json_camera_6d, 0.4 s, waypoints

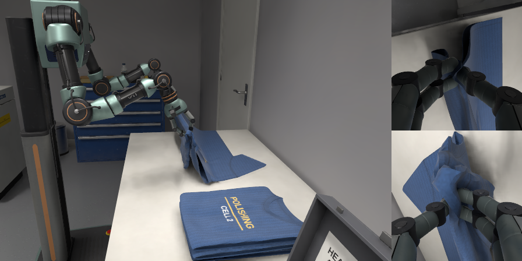R -33 7 1150, 42 84 34, -91 40 14, 0, tips 0 -10 146, 12 7 146, -12 7 146. L -141 -179 1686, 41 84 34, 91 -35 -22, 0, tips 0 8 146, 12 -6 146, -12 -5 147. Base. Camera 559, 2 -95 -31
{"right": {"position": [-0.033, 0.007, 1.150], "rotation": [0.020, 0.369, -0.929, -0.908, 0.395, 0.137], "gripper": 0.000, "thumb": [0.000, -0.010, 0.146], "index": [0.012, 0.007, 0.146], "middle": [-0.012, 0.007, 0.146]}, "left": {"position": [-0.141, -0.179, 1.686], "rotation": [0.065, -0.403, 0.913, 0.910, -0.352, -0.220], "gripper": 0.000, "thumb": [0.000, 0.008, 0.146], "index": [0.012, -0.006, 0.146], "middle": [-0.012, -0.005, 0.147]}, "base": [0.000, 0.000, 0.000]}

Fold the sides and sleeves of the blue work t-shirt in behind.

{"right": {"position": [-0.061, 0.034, 1.154], "rotation": [0.025, 0.374, -0.927, -0.881, 0.447, 0.157], "gripper": 0.000, "thumb": [0.000, 0.019, 0.128], "index": [0.012, -0.014, 0.135], "middle": [-0.012, -0.015, 0.135]}, "left": {"position": [-0.170, -0.150, 1.691], "rotation": [0.068, -0.420, 0.905, 0.880, -0.403, -0.253], "gripper": 0.000, "thumb": [0.000, -0.020, 0.128], "index": [0.012, 0.015, 0.135], "middle": [-0.012, 0.017, 0.134]}, "base": [0.000, 0.000, 0.000]}
